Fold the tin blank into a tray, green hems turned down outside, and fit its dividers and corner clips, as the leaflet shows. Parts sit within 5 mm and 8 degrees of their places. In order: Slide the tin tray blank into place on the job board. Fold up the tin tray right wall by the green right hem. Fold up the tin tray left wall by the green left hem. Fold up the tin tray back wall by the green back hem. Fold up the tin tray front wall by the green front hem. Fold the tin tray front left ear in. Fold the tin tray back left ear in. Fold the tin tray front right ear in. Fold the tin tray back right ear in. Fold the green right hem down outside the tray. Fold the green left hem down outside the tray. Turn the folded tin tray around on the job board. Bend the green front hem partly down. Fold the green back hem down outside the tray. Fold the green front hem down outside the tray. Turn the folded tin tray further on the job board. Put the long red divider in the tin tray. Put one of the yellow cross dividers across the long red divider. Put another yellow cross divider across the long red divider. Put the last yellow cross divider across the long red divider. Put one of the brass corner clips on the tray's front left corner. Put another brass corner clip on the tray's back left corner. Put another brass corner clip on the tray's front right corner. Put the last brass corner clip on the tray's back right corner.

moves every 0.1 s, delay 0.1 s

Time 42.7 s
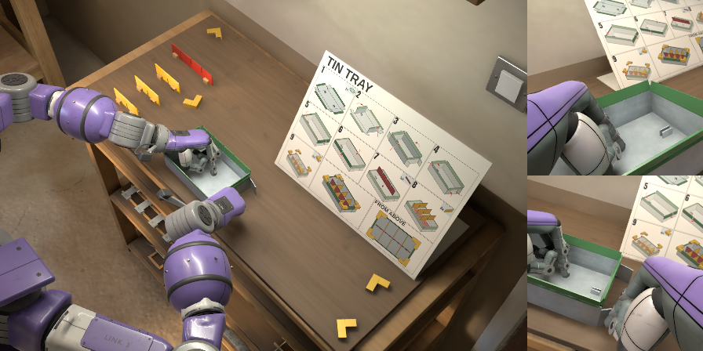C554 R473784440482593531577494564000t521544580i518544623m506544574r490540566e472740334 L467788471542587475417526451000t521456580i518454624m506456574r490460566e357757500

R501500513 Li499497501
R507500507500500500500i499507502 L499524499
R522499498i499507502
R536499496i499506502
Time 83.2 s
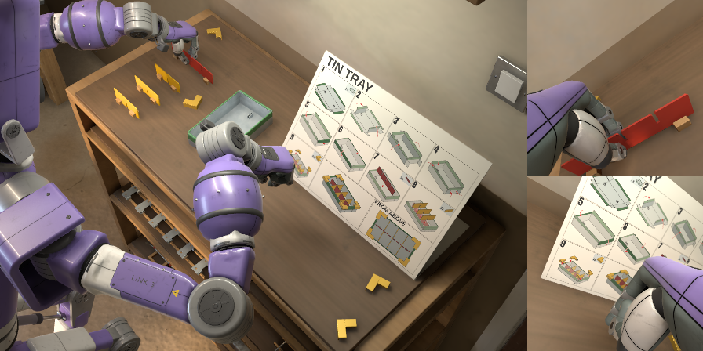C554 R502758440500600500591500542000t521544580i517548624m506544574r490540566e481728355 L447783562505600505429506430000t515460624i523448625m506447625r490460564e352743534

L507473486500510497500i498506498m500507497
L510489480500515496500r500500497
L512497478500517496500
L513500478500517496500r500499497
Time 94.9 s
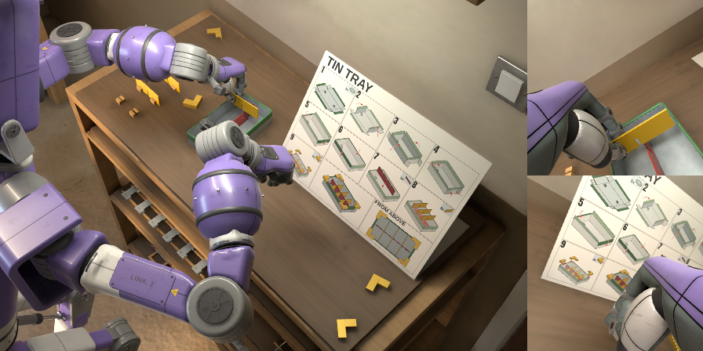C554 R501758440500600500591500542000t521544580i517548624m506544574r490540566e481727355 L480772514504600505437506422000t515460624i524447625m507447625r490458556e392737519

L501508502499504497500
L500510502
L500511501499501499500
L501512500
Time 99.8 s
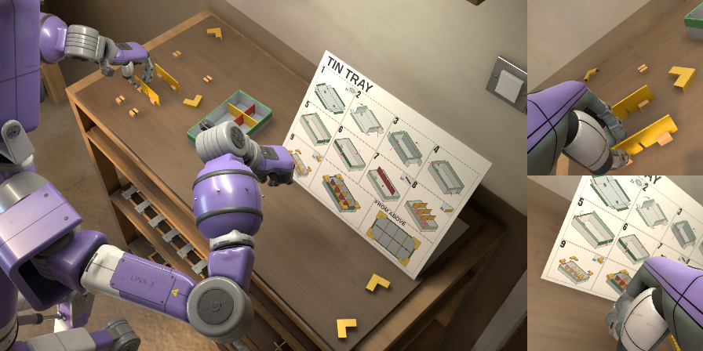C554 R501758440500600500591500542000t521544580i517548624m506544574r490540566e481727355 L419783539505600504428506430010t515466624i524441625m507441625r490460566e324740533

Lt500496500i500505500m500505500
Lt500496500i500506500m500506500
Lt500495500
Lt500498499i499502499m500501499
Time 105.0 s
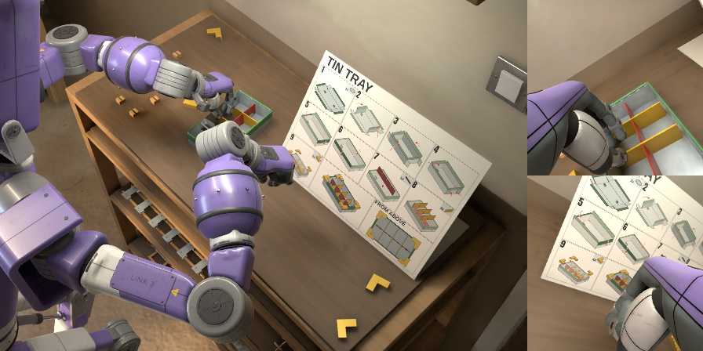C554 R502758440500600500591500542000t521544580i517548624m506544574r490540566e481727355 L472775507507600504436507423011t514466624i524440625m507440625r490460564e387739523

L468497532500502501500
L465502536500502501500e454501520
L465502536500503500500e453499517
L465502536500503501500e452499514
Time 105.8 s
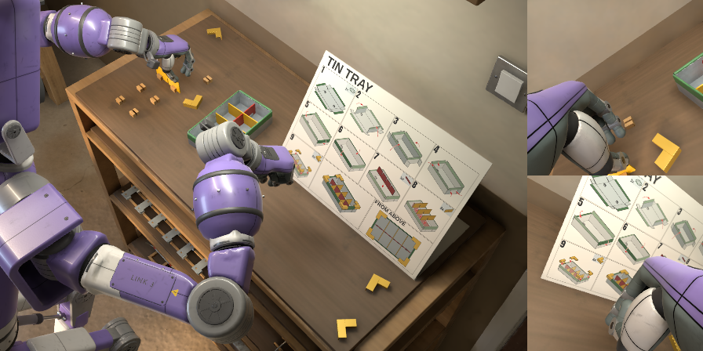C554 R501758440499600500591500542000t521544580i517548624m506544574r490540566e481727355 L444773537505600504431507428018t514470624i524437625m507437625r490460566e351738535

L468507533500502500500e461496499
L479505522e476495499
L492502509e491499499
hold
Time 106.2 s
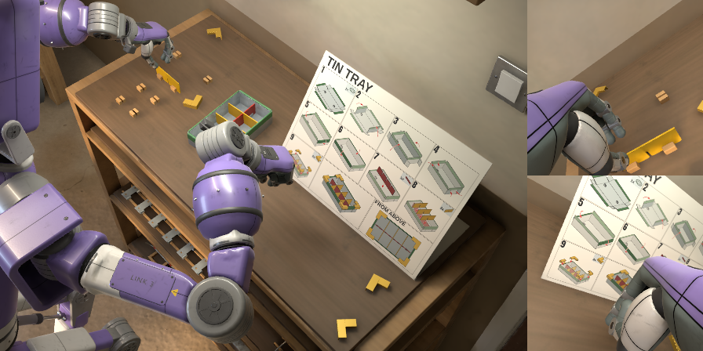C554 R501758440500600500591500542000t521544580i517548624m506544574r490540566e481728355 L431775550505600504429507430018t514470624i524437625m507437625r490460566e335737535

hold
L501509499500501501500
L501517499t501498500i500503500m500503500
L501522499t501495500i500505500m500505500
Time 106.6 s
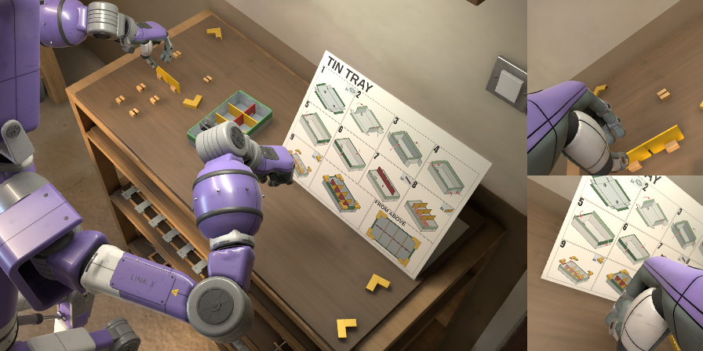C554 R501758440500600500591500542000t521544580i517548624m506544574r490540566e481727355 L431776550505600504429506430018t514470624i524437625m507437625r490460566e335738535

L501522500i500505500
L500515500t500496500i500505500m500505500
Lt500496500i500505500m500505500
Li500506500m500505500
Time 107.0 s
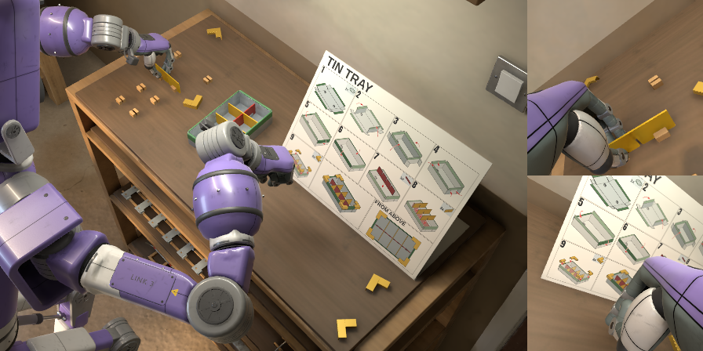C554 R501758440500600500591500542000t521544580i517548624m506544574r490540566e481727355 L431785550504600504428506431008t515465624i524443626m507442625r490460566e335741535

Lt500496500i500506500m500505500
Lt500496500
Lt500499499i499502499m500501499
L500499500t500494498i498504498m499503498r500499499
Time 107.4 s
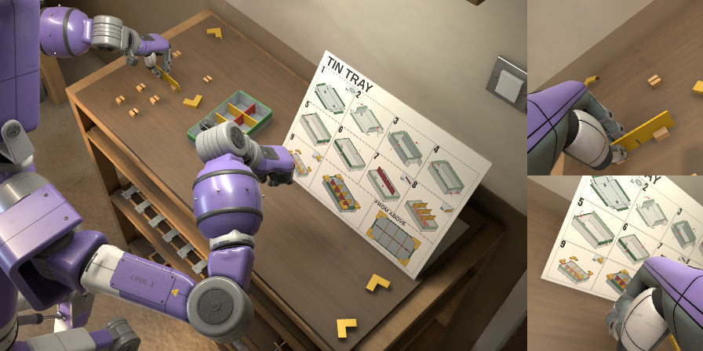C554 R501758440500600500591500542000t521544580i517548624m506544574r490540566e481727355 L431785550504600504428506431000t515462625i524448626m507447626r490460566e335741535

L500493500t501489496i498505497m499505497r500500497
L500484499t501487495i499505497m499506497
L502471496i499504498m500504498r500500497
L507463490500499500500i499504498r500500497
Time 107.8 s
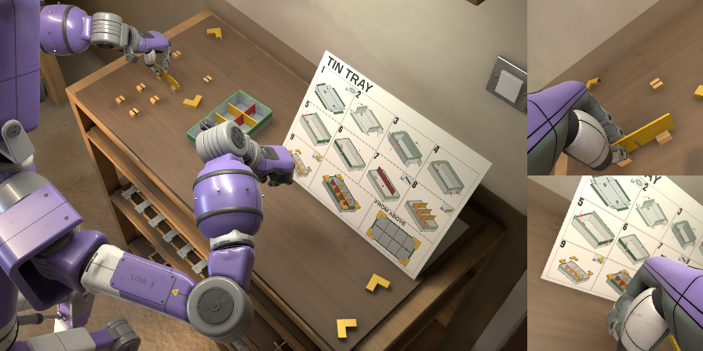C554 R501758440500600500591500542000t521544580i517548624m506544574r490540566e481727355 L431782550504600504428506430000t515462624i523450625m506449624r490460563e335740535

L516472478500498500500i499503498e521489503
L523488467500498500500i500502499r500499497e530494502
L526496462500498500500
L526499462500497500500r500499497
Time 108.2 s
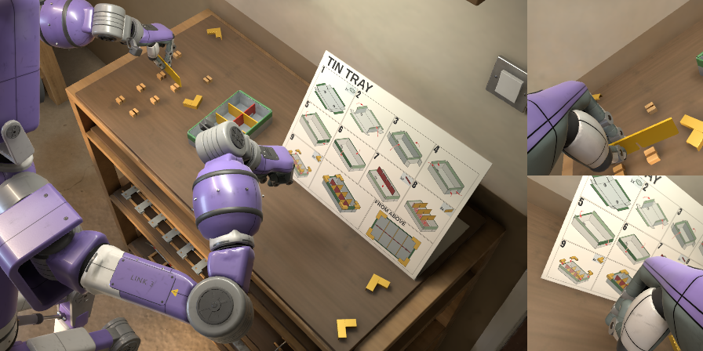C554 R501758440500600500591500542000t521544580i517548624m506544574r490540566e481727355 L437771541504600504430506429000t514462624i523451625m507448625r490460560e344736536

L527500461
L526500462500498500500
L527500461500497500500t502487496m499505498r500499499e543497490
L527500460
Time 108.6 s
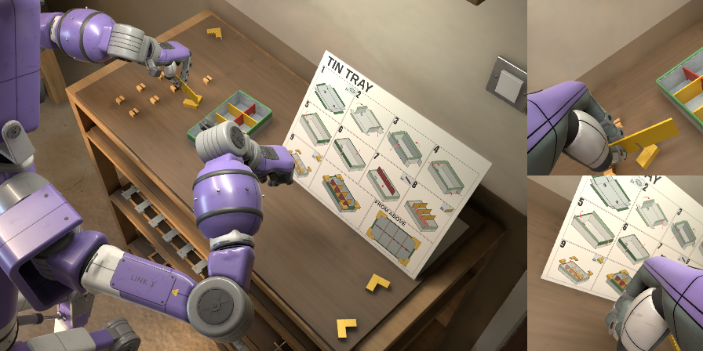C554 R501758440500600500591500542000t521544580i517548624m506544574r490540566e481727355 L448770524504600504433506426000t514462624i524451625m507448625r490459557e361738534

L526499462500498500500
L526500462500498500500
L525504464500498500500
L522508467500498500500e532501481
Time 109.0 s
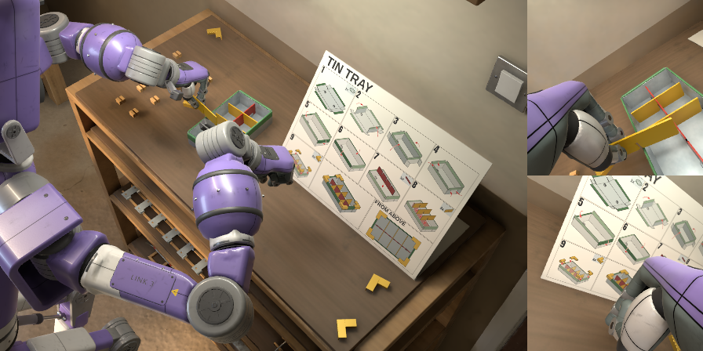C554 R501758440500600500591500542000t521544580i517548624m506544574r490540566e481727355 L460770507504600505435506424000t514462624i524451625m506448625r490458556e380737527

L513507481
hold
L500500500500500499500
hold
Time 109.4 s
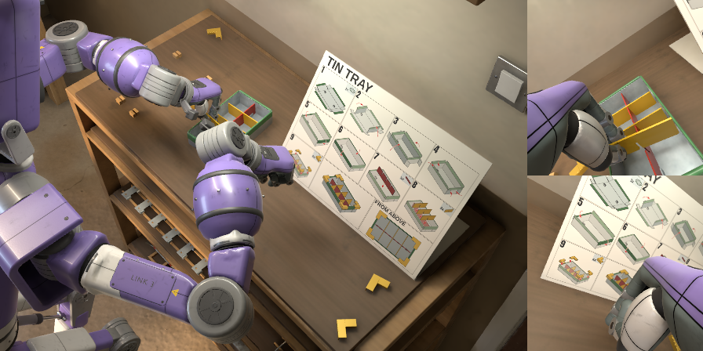C554 R501758440500600500591500542000t521544580i517548624m506544574r490540566e481727355 L466772498504600505437506423000t514462624i524451625m506448625r490458556e389738521

L500500500500500500500
L500501500500499500500
L499504500499493499500
L499508499499489498500
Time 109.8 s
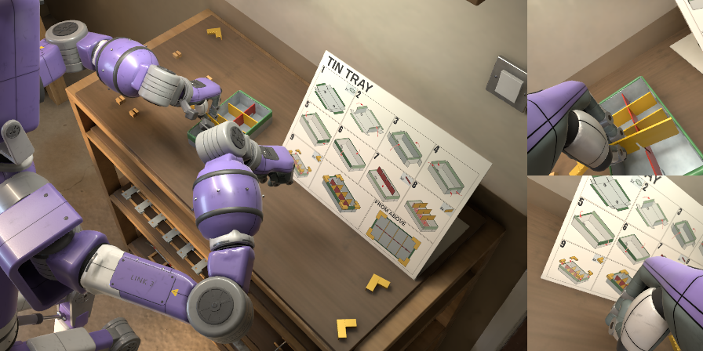C554 R501758440500600500591500542000t521544580i517548624m506544574r490540566e481727355 L466772498504600505437507422000t514462624i524451625m506448625r490458556e389738522

L500508499500492499500
L500507499500497500500
L500509500
L500512501
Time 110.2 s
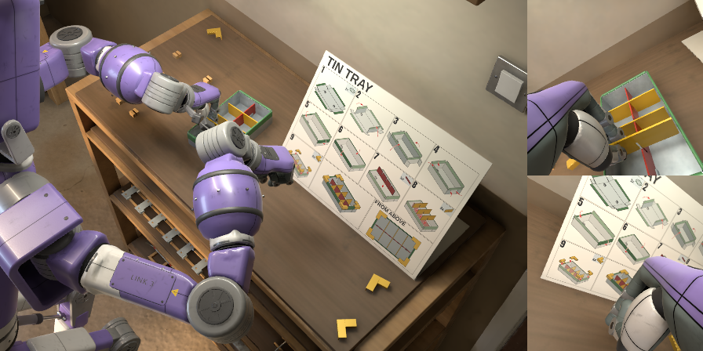C554 R501758440500600500591500542000t521544580i517548624m506544574r490540566e481727355 L466776497505600505446507416000t514462624i524451625m506448625r490458556e391740520

L500519501t503487495r500499499
L500523500
L500516499
L500506500
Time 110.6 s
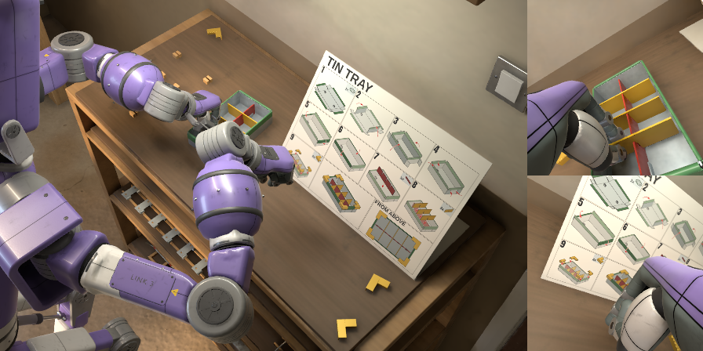C554 R501758440500600500591500542000t521544580i517548624m506544574r490540566e481727355 L466783498505600504446506416000t515462624i524451625m506448625r490457556e390744520

hold
hold
Lt501493498i499500500m500503499
Lt500501500i500499500m500501500
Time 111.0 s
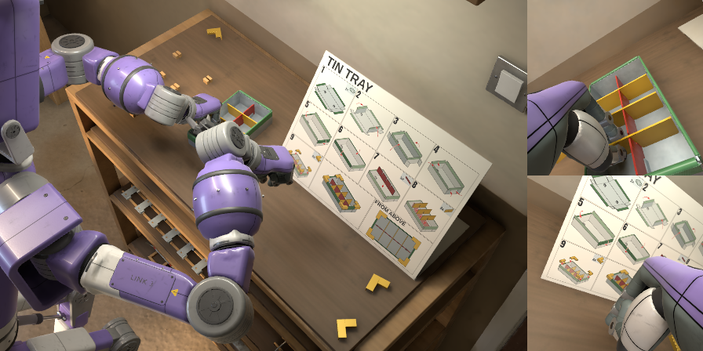C554 R501758440500600500591500542000t521544580i517548624m506544574r490540566e481727355 L466785498505600504446507416000t515462624i524451625m506448625r490457556e390745520

Lm500499500
Lt500501500i500498501m500498500
Lt500501500i500496501m500497500
Lt501502500i501492502m500497500
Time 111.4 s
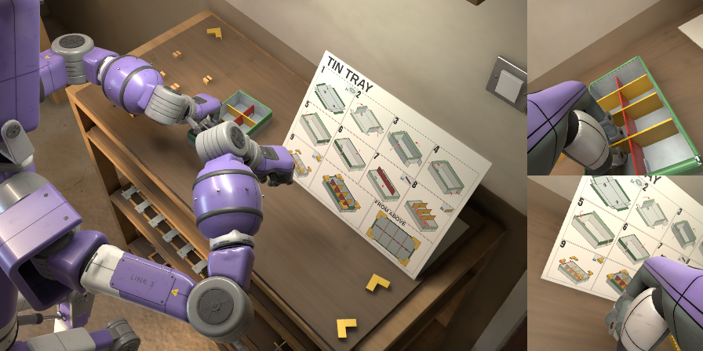C554 R501758440500600500591500542000t521544580i517548624m506544574r490540566e481727355 L466785498505600504446507416001t514465624i523451625m506447625r490457556e390745520

Li501492502
Li501494502
Lt500499500i501493500m500498500r500502504
Lt500498500i501494500m500498500r500503506
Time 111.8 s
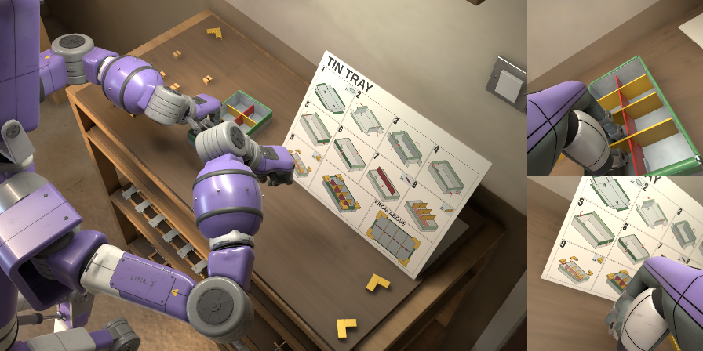C554 R501758440500600500591500542000t521544580i517548624m506544574r490540566e481727355 L466785498505600504446507416007t515467624i523445627m506444625r490457556e390745520

L500493500t500499500i501493500m500496500r500502508
L500480500t500501500i500497499e502487502
L500471500t500501500r500500504e503482502
L500468500e503482501
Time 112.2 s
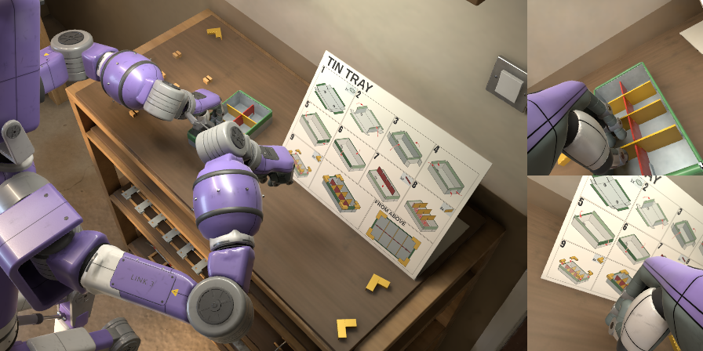C554 R501758440500600500591500542000t521544580i517548624m506544574r490540566e481727355 L466779498505600504446507416011t515466624i524440626m506440625r490459564e390743520

L500475500
L500488500
L500498500
hold
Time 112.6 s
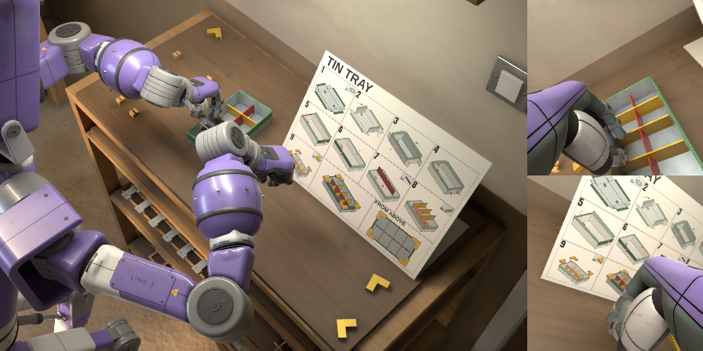C554 R501758440500600500591500542000t521544580i517548624m506544574r490540566e481727355 L466771498505600504446507416011t515466624i524440625m506440625r490460566e391738520

hold
Lt500502501i500498501m500501500
Lt499511502i499487503m499507494
Lt499527502i497471502m499518476
Lt500537500i494464499m500515461
Lt501532497i495469495m501507460
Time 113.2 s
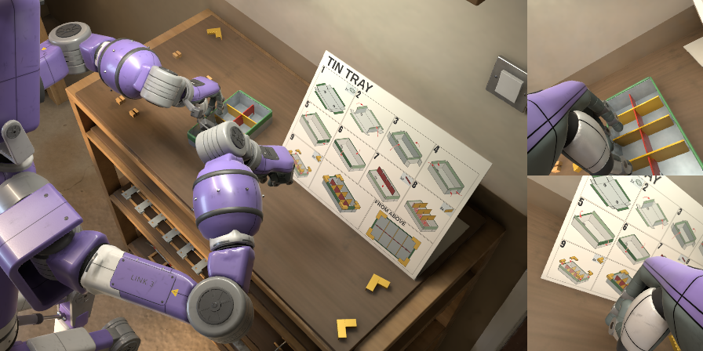C554 R501758440500600500591500542000t521544580i517548624m506544574r490540566e481727355 L466771498505600504446507416033t514484627i522418629m505455608r490460566e391738520

Lt501521496i494483495m501500477
hold
Li498495498m500499496
hold
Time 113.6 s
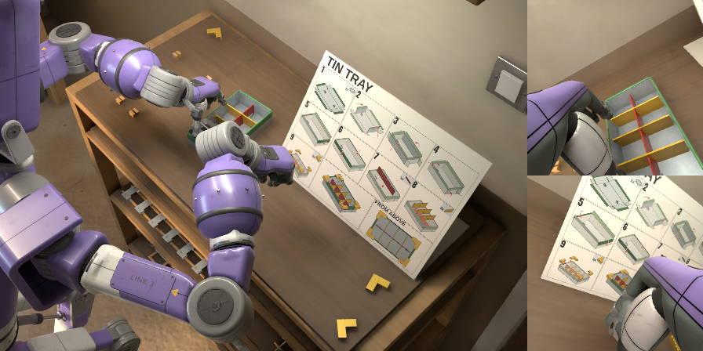C554 R501758440500600500591500542000t521544580i517548624m506544574r490540566e481727355 L466771498505600504446507416068t515511623i515399625m506457577r490460566e391738520

hold
hold
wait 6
L488501519499496501500t500489502i500505501
L476502538498492502500t500484502i500511501
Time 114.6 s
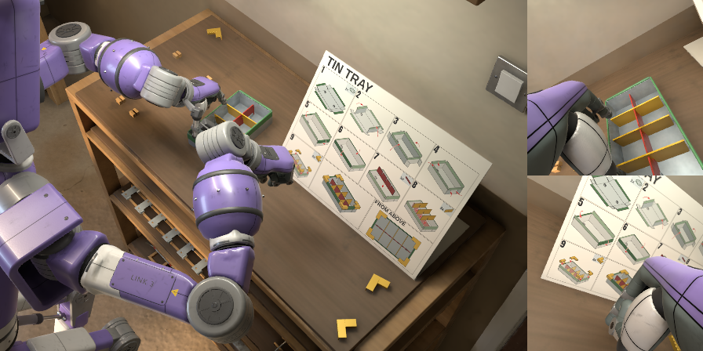C554 R501758440500600500591500542000t521544580i517548624m506544574r490540566e481727355 L466771498505600504447506416070t515512623i515397625m506456574r490460566e391738520

L471503545498490502500t500484501i500511500e467500520
L471503545498490502500t500489500
L472502543498491502500t500489499i500507499
L474502540498491502500t500487500i500512500
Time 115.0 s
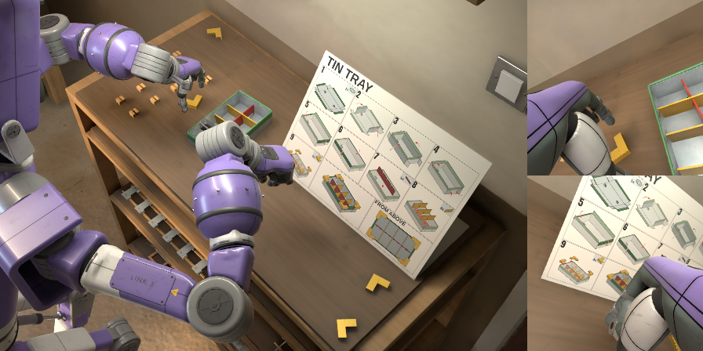C554 R501758440500600500591500542000t521544580i517548624m506544574r490540566e481727355 L453772518502600502459502409045t515493624i515410625m506456574r490460566e378738528

L483501527t500487500i500512500
L495500509500498501500t500490500i500512500
Lt500501500i500502500
Lt500496499i500506499m500500498r500500499
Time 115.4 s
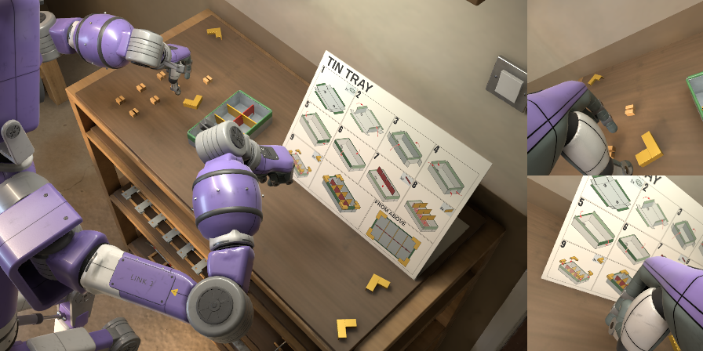C554 R501758440500600500591500542000t521544580i517548624m506544574r490540566e481727355 L447772527500600500466500406023t515479624i515425625m506456574r490460566e370739531

L500500500500500500500t500499500i500504500m500500501r500500501
Li500503500m500500501
Lt500494499i500507499m500500499r500500499
L501504499t500499500i500501500m500500501r501500500
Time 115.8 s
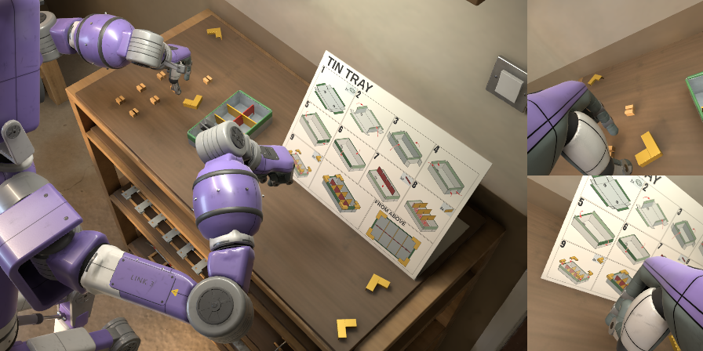C554 R501758440500600500591500542000t521544580i517548624m506544574r490540566e481727355 L447772527500600500466500406021t515478624i515428625m506456574r490460566e370739531

L503519498500501500500t500495499i500505499m500500499r500500499e500506499
L506535497t500501501i500499501m500500501r500500501e500513498
L505535498t500498501i500503501
L501528499t500497501
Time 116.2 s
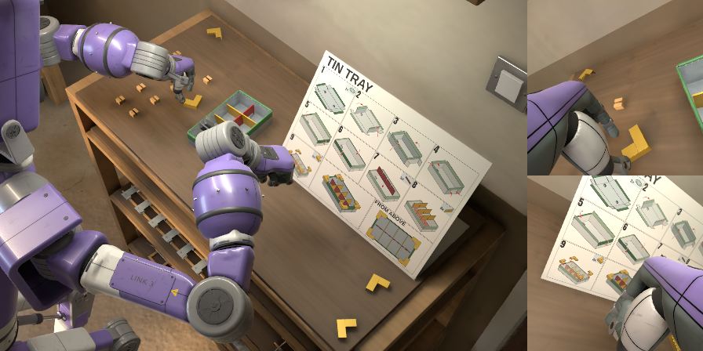C554 R501758440500600500591500542000t521544580i517548624m506544574r490540566e481727355 L449783526500600500465500406016t515475624i515431625m506457574r490460566e370742531

L500515500t500495500i500505500
Lt500494500i500506500
Lt500495500i500506500
Lt500495500i501507500
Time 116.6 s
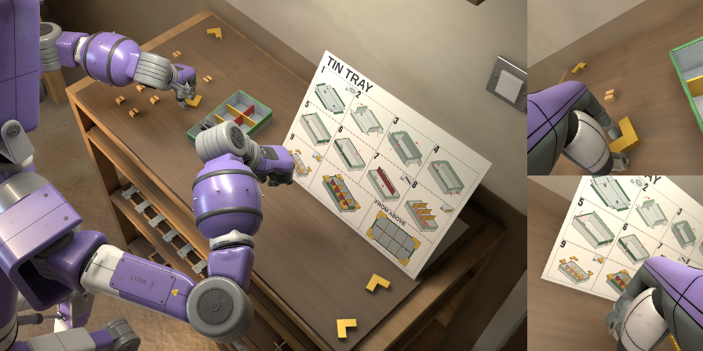C554 R501758440500600500591500542000t521544580i517548624m506544574r490540566e481727355 L449788526500600500465501406009t515469625i515435626m506457574r490460566e370745530

Lt500495500i501509499
Lt500495500i501510499
L499499499t500498499i501506498
L499487499t500494498i501510497m500500499r500500499
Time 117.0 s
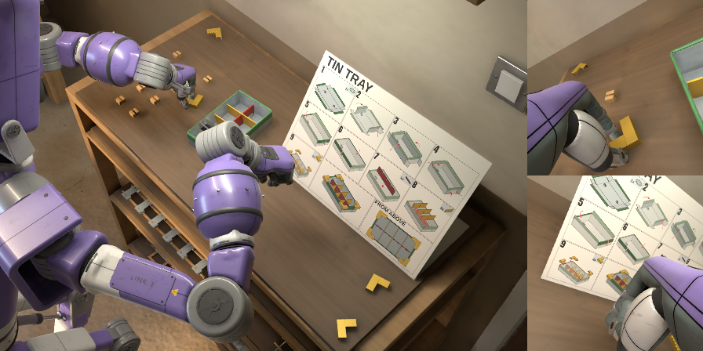C554 R501758440500600500591500542000t521544580i517548624m506544574r490540566e481727355 L449787526500600501465501406003t515466625i515439627m506457574r490460566e370745530

L501472498499501500500t501489496i502512496m500500497r500500497
L505465488500503500500t501485495i502513496
L510468476500505500500m500500497r500500497e517483496
L516480465500507500500t501488496m500500497r500500497e522486493
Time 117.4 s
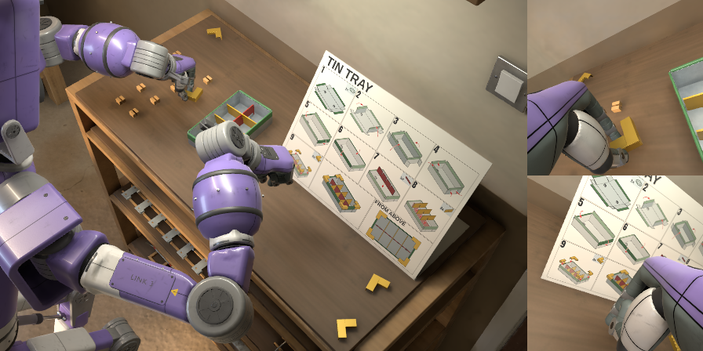C554 R501758440500600500591500542000t521544580i517548624m506544574r490540566e481727355 L450776522500600500462500407002t515465624i516440626m506456572r490460563e372741530

L519492456500509500500i502514495m500500497e527485489
L520498452500510500500m500500497r500500497e528488487
L520498452500510500500e529493484
L521499452500511500500i502512496m500500497r500499497e531488481
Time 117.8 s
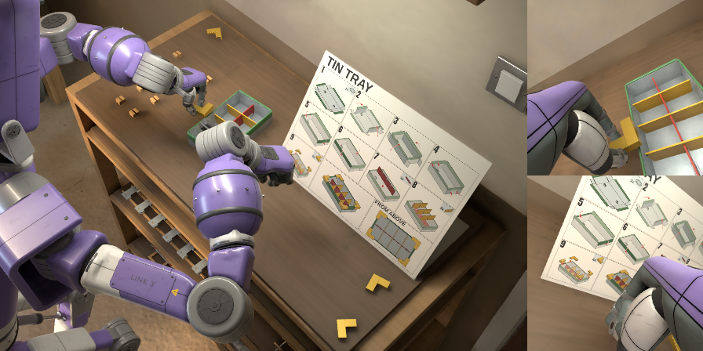C554 R501758440500600500591500542000t521544580i517548624m506544574r490540566e481727355 L459772503500600500450500413003t515466624i516441626m506456568r490459560e383735526

L521499453500511500500e529484480
L519504454500510500500m500500497r500499498e527484479
L517507459500508500500e524490479
L510505476500505500500e514498487
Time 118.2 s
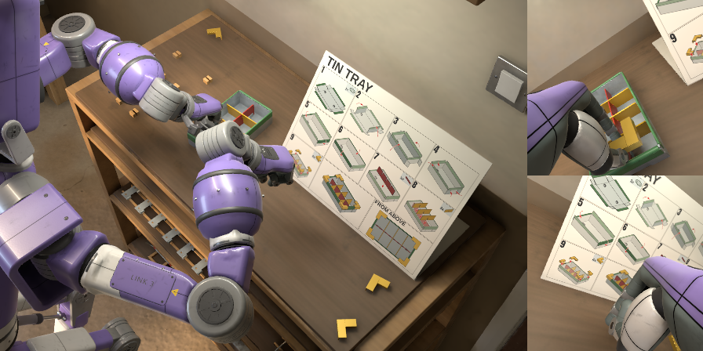C554 R501758440500600500591500542000t521544580i517548624m506544574r490540566e481727355 L467773483500600501437501422003t515466624i516441626m506456565r490458557e396729517

Lm500499498r500499499e504500496
hold
L500500501
L500501500
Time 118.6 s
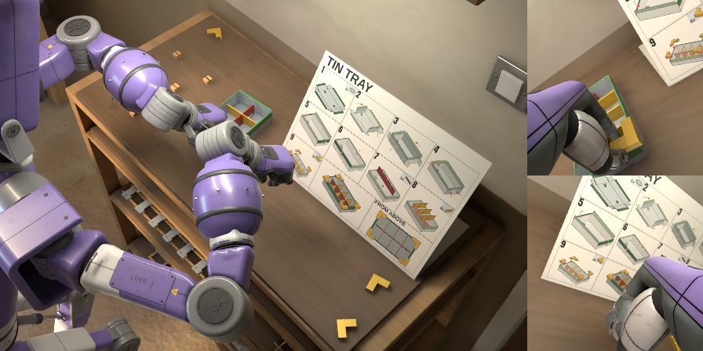C554 R501758440500600500591500542000t521544580i517548624m506544574r490540566e481727355 L469774479500600501435501424003t515466624i516441626m507455563r490457556e399728513

L500504500499497499500
L500508501499495499500
L500510501
L500510500
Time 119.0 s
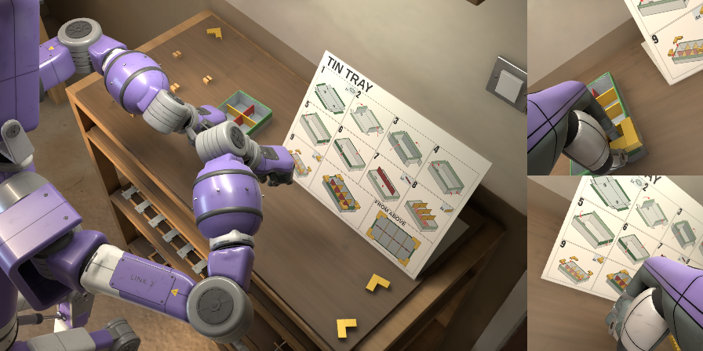C554 R501758440500600500591500542000t521544580i517548624m506544574r490540566e481727355 L469776479501600500438500421003t515466624i516441626m507455563r490457556e399730513

L500508500
L500506500
L500504500
hold
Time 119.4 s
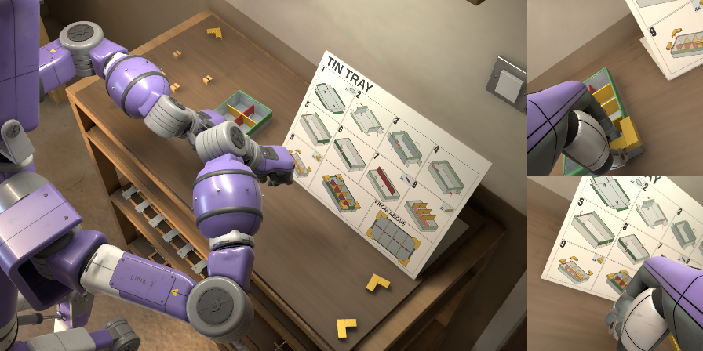C554 R501758440500600500591500542000t521544580i517548624m506544574r490540566e481727355 L469779479501600500438501421003t515466624i516441626m507455563r490457556e399732513

hold
Rt500500502i500503501
Rt499499516i498517504
Rt497482538i497537504
Rt495454540i498546500
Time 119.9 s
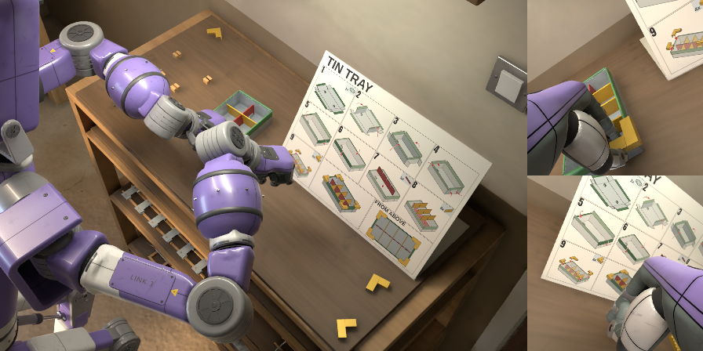C554 R501758440500600500591500542000t520544591i516559627m506544574r490540566e481727355 L469779479501600500438501421003t515466624i516441626m507455563r490457556e399732513

Rt496449525i500539496
hold
Rt499483498
Lt503488496
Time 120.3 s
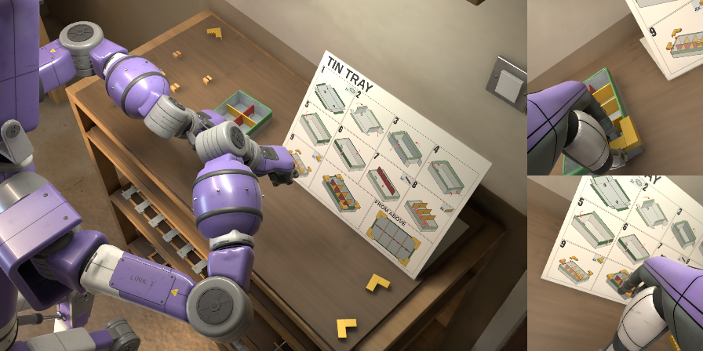C554 R501758440500600500591500542066t516493624i515604624m506544574r490540566e481727355 L469779479501600500438501421003t515466624i516441626m507455563r490457556e399732513

Ri500501500
hold
hold
hold
